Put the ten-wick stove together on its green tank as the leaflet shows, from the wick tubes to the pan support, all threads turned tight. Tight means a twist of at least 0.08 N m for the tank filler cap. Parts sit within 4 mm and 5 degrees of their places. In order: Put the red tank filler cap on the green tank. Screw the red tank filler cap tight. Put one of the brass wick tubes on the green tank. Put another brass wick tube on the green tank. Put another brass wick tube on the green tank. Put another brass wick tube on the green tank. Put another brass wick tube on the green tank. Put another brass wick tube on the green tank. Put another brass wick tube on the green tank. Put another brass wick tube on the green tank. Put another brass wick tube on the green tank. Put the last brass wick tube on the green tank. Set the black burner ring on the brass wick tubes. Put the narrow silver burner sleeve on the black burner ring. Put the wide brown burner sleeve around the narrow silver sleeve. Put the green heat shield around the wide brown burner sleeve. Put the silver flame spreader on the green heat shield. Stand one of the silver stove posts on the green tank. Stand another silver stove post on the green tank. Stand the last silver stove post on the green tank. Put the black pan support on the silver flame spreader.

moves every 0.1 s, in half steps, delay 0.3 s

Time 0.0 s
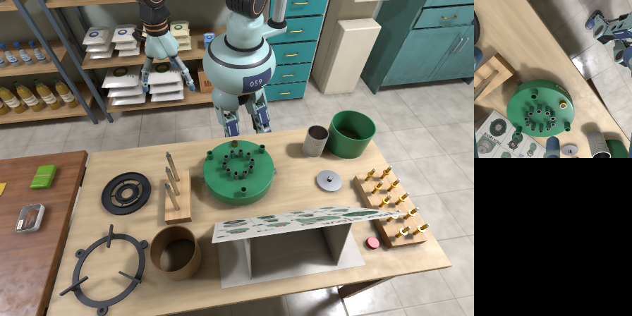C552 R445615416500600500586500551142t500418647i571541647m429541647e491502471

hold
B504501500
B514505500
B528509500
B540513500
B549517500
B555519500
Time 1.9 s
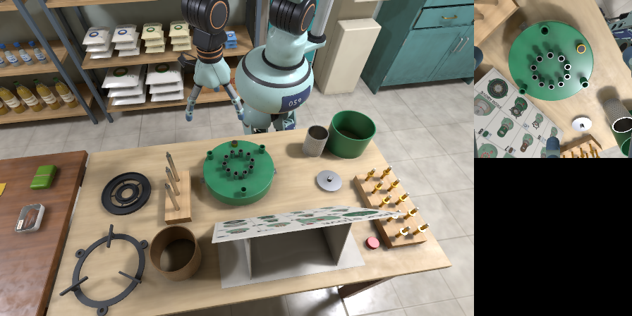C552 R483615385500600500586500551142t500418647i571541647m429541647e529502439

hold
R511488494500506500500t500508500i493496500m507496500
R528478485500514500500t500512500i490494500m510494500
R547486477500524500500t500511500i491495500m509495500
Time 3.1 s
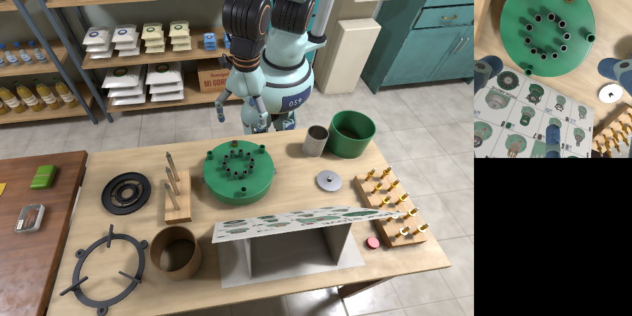C552 R505614373500600500599500512099t500438647i548528647m452528647e537501437

R567508465500536498500t500508500i489494500m511494500
R568508463498536498500t500508500i495498500m505497500
R567508463498536498500t500512500i495497500m505497500
R567508465500538498500t500512500
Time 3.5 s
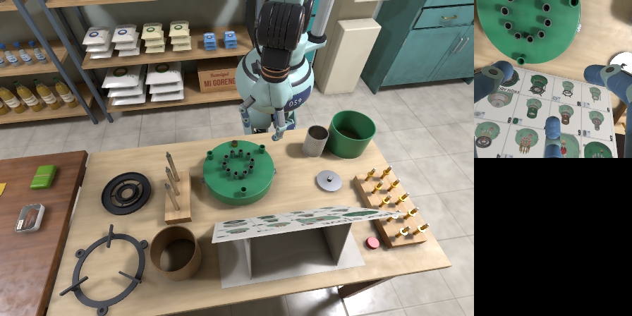C552 R520616365499600499598501483074t500449647i536521647m464521647e541503434

R567508465500538498500t500502500i496497499m504498499
R567508463498538498500t500508498i487492496m513493496
R567508465498536500500t500504499i497498499m504498499
R568506463498536500500t500510498i492496498m508496498
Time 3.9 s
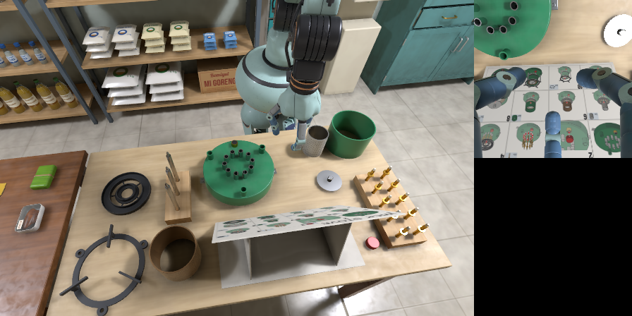C552 R535617357499600499590500456056t500462647i530517647m470517647e545505429

R568508463498538498500t500500501i506504502m494504502
R567508463500538498500
R568508463500538498500
R567508465498538500500
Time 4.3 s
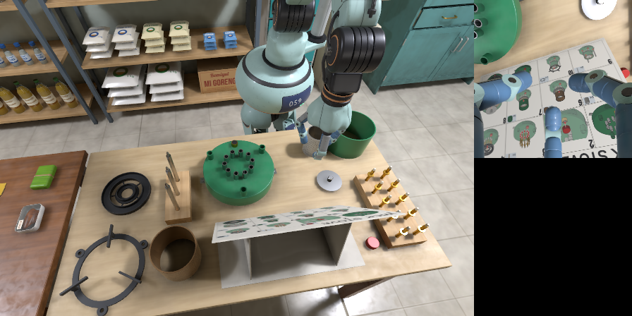C552 R550619349498600498574500433039t500469645i522513645m478513645e550508423

R569506465498538500500
R569506465498536500500m499500500
R567508463498536498500
R567508463500538498500
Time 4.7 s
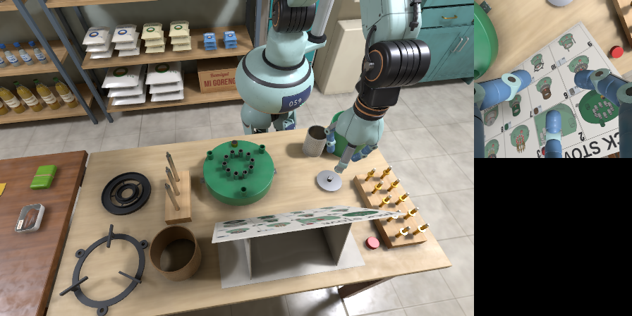C552 R565621341498600498552500414051t500466647i529517647m471517647e556513417

R567508463500538500500
R569508465498536500500
R569508465498536500500
R568508463498538500500
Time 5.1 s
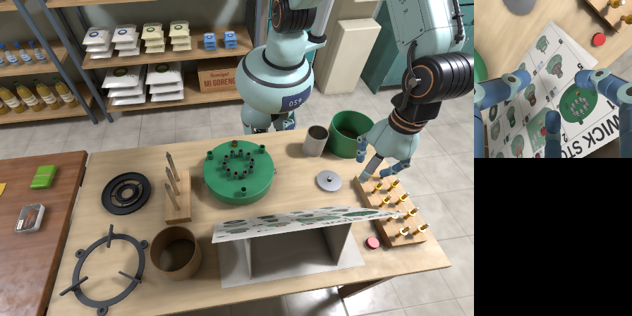C552 R580622333497600499525500403051t500466647i529517647m471517647e562519410

R567510463498538500500
R568514463498536500500
R568518463500536500500
R565528464500536500500
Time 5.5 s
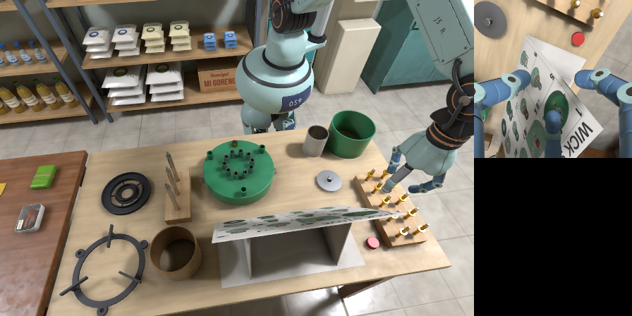C552 R595624325496600499497499400051t500466647i529517647m471517647e570528403

R557542469498532498500
R539558479498520498500
R522570488498510500500
R507578495498504500500
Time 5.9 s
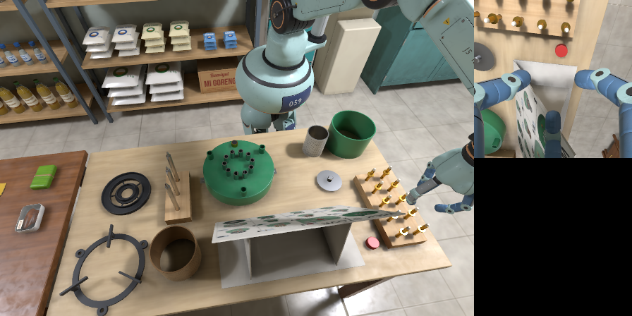C552 R609629317495600500470499405051t500466647i529517647m471517647e578543396

R502580500
R500572500500500498500
R500560500
R498532500
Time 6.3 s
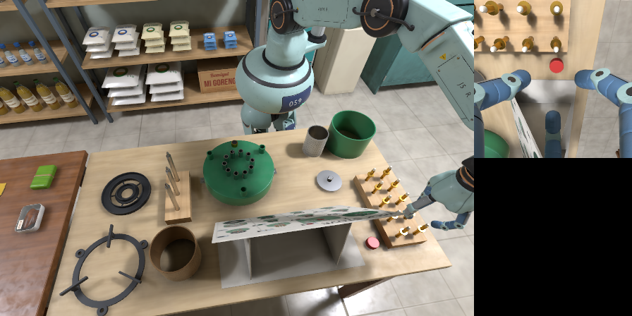C552 R613645315495600500463498407051t500466647i529517647m471517647e583555391

R498510500
R500500500
hold
R498502498500498500500t500501500i499499500m501499500
